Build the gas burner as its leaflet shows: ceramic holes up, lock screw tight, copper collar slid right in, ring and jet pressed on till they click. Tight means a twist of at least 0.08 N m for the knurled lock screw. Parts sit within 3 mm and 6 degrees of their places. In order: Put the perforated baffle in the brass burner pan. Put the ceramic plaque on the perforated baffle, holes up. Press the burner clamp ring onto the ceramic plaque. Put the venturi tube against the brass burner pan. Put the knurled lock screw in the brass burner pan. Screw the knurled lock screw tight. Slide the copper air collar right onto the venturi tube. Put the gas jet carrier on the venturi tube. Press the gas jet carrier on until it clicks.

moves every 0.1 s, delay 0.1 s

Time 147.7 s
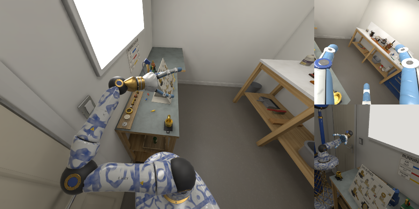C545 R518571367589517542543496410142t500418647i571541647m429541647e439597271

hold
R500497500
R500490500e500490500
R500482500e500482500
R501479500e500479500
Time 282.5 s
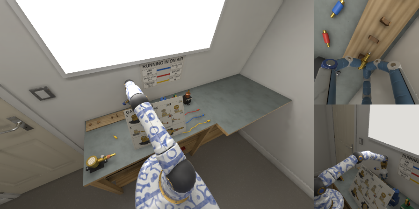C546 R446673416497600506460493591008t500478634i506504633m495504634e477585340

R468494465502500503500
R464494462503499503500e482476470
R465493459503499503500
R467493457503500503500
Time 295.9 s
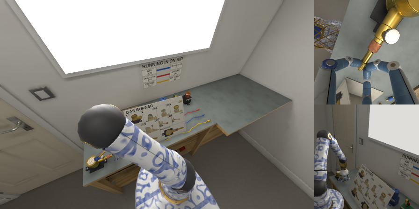C546 R432678319499600504459495591007t500478635i504504632m494504632e470549285

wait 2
R497499499
R499499499
R500500500
R501500501
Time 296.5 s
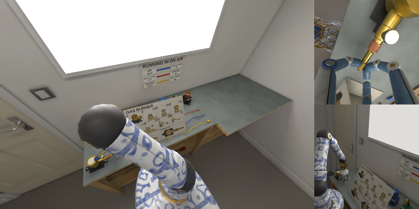C545 R433677319498600505459495591007t500478635i504504632m494504632e471549286

hold
hold
R501499500
hold
hold
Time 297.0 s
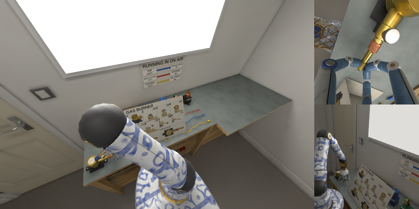C545 R433677320498600505460495591007t500478635i504504632m494504632e471549286

hold
hold
R500500499504500502500
R500500499507500503500
R500499498507500503500
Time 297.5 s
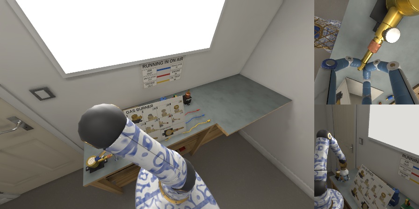C546 R433677319497600509460491591007t500478635i504504632m494504632e471548283

R499499498506500503500
R497499498504500502500
R496500498
R495500498
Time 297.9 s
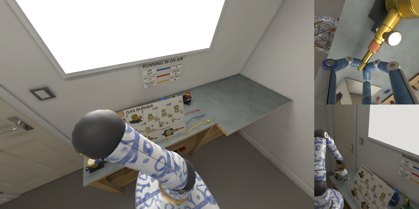C545 R433677319493599516460483590007t500478635i504504632m494504632e471548279

R494500497
hold
hold
R494499498
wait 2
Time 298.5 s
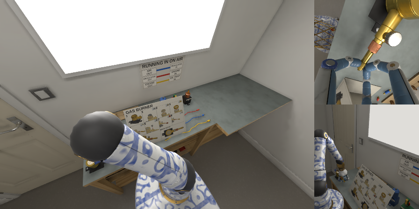C546 R432677319494599516460483590007t500478635i504504632m494504632e470548279

R495500498
R496500498
R497499499
R498499499
R498500499
R498500499
hold
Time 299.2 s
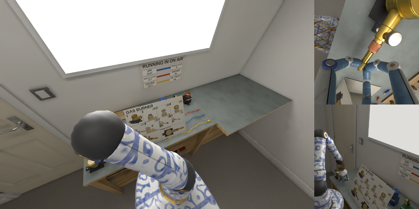C546 R433677319493599516460483590007t500478635i504504632m494504632e471547279

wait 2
Rt500515491i483488484m518489485
Rt500494509i508503511m494503511
Rt500459515i548526520m455526520
Rt500446512i558532516m438536514
Rt500453503i550529504
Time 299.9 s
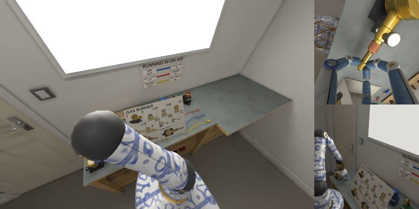C545 R432677319493599516460483590083t500443650i539523653m459523652e471548279

Rt500478497i531518494m470518494
Rt500490497i516510495
Ri509505497
hold
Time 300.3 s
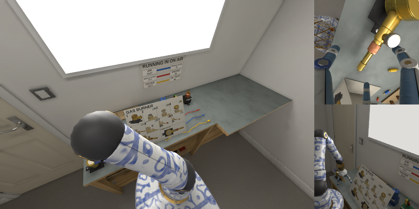C545 R432677319493599516460483590142t500420647i569540648m431540647e471548279

hold
R500495500t500504500i499500500m500499500
R500489500t500510502i493496503m507496503
R500480499t500502500i499499500m502499500
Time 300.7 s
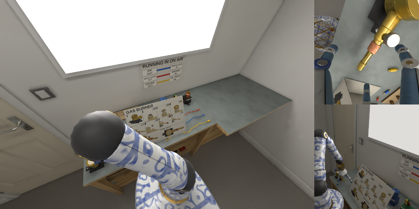C545 R433676319493599516460483590142t500421647i570541647m430540647e473546278

R498472498t500503501i495497502m506497502
R492466494496500498500t500510503i485491504m515491504
R487462491492500496500t500499500i501501500m499500500
R485467490491500496500t500504501i494497501m506496501
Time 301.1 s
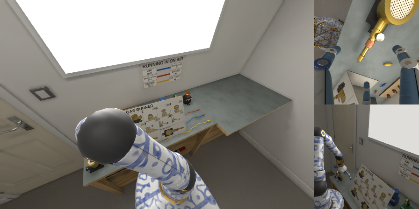C545 R429660316496599510460489591122t500430649i560534651m441534650e481541277

R486474490492500496500t500492497i508505496m491505496
R490482492494500497500t500495498m494504497
R494489495496500498500
hold
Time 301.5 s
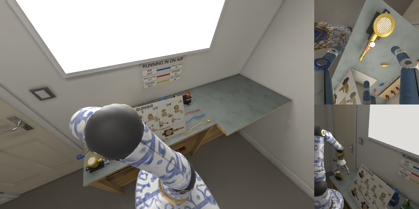C545 R425652313500600501459499591138t500422647i567539647m434538647e482541278

R499499500
hold
hold
hold
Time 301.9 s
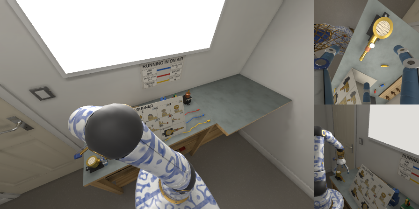C545 R425651313500600501459499591140t500422647i568539647m433539647e481541278

hold
hold
hold
hold
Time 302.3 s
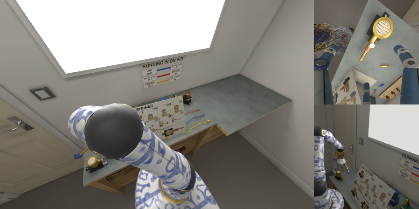C545 R425651313500600501459499591140t500422647i568539647m433539647e481541278

hold
hold
hold
hold
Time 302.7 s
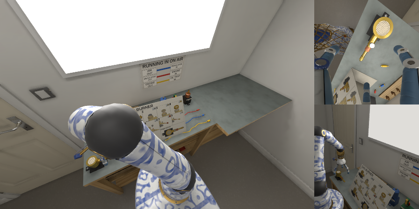C545 R425651313500600501459499591140t500422647i568539647m433539647e481541278

done
